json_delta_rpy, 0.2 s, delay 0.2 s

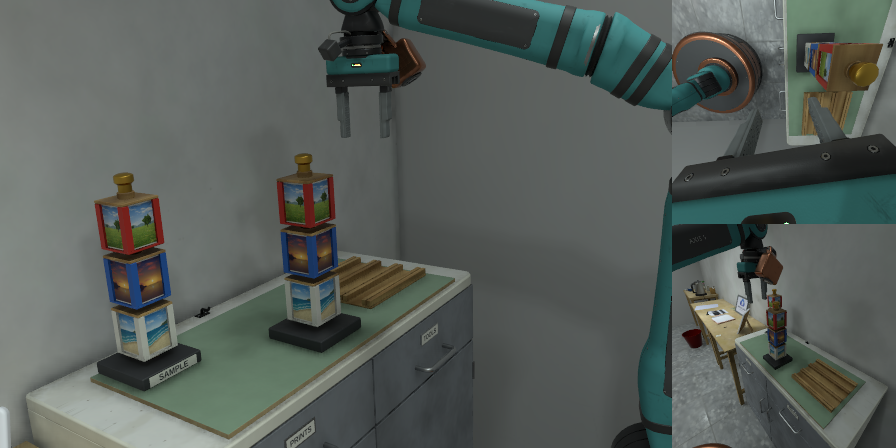R 535 -49 390, 0 0 -100, 98 -18 0, 60. Camera 311 1012 520, 25 -93 -26, -97 -24 -6

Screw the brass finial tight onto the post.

{"arm": {"position": {"x": 0.3, "y": 0.0, "z": -0.1}}}
